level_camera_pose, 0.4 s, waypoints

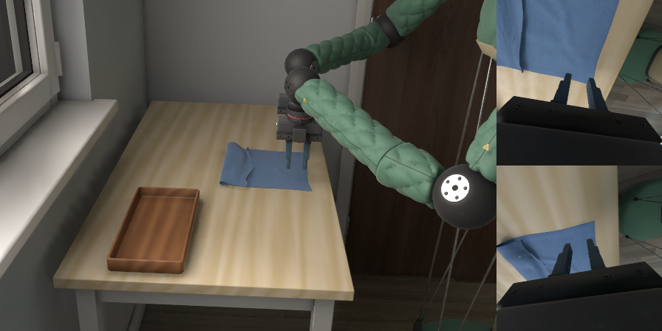R 153 617 1519, -1 100 0, 100 1 -6, 29. L 142 617 1335, -1 100 0, 100 1 -6, 30. Base. Camera 677, 1 42 91, 100 -3 0
R538654630499600500600501494029 L536654584499600500600501494030 B500500500

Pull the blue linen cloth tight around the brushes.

R549655629499600499600501494029 L546655583500600500600500494030
